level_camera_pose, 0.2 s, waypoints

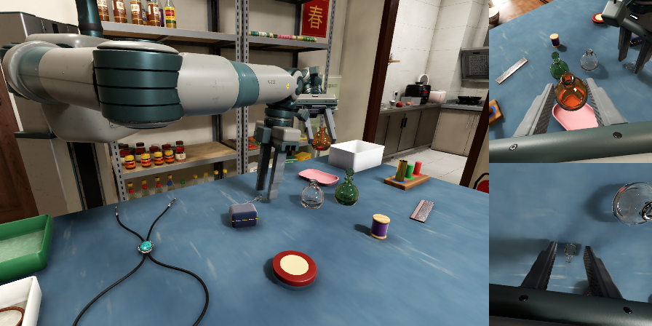R 56 271 575, -13 99 -7, 45 0 -89, 46. L 222 168 699, 0 60 -80, -100 0 0, 53. Camera 299, 0 33 94, 100 0 0
R514568394487599493545500411046 L556542425500560420400500500053

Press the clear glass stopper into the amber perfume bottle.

R514571394487599494545501411046 L556542425500560420400500500040
